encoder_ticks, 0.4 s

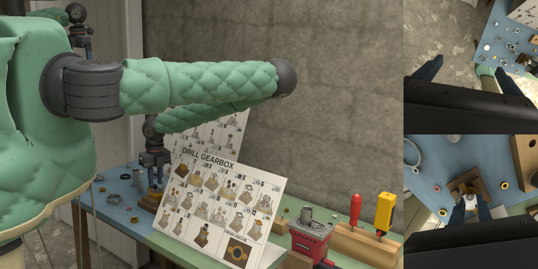R joints 90 27 -121 123 71 -64 33, 533 -12 97, 0 0 -100, 92 -38 0, 25. L joints 100 78 -86 117 -82 102 -141, 625 476 479, 0 0 -100, -3 -100 0, 110. Torso joints 746. Base. Camera -545 -955 762, 78 53 -32, 57 -82 1
3072,2356,671,3445,2860,1320,2421,25,3190,2930,1074,3382,1120,3204,443,110,746,0,0,2048

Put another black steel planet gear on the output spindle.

3150,2428,693,3481,2944,1297,2357,25,3188,2929,1081,3381,1122,3209,444,110,743,0,0,2048
